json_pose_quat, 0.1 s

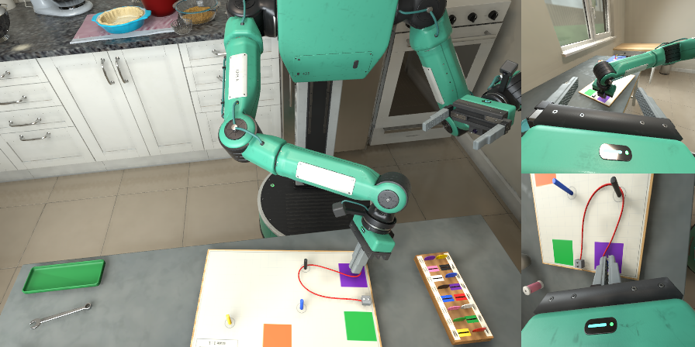R 703 -4 859, 31 -28 -91, -95 -17 -27, 4. L 529 200 1104, 53 -84 -11, -84 -49 -25, 110. Camera 1094 -176 1595, -69 -5 -72, 0 100 -7
{"right": {"position": [0.703, -0.004, 0.859], "rotation": [0.006, 0.734, -0.645, 0.213], "gripper": 0.004}, "left": {"position": [0.529, 0.200, 1.104], "rotation": [0.248, 0.600, -0.439, 0.621], "gripper": 0.110}}

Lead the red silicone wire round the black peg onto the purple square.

{"right": {"position": [0.702, -0.003, 0.857], "rotation": [0.006, 0.735, -0.644, 0.213], "gripper": 0.000}, "left": {"rotation": [0.248, 0.600, -0.440, 0.621]}}
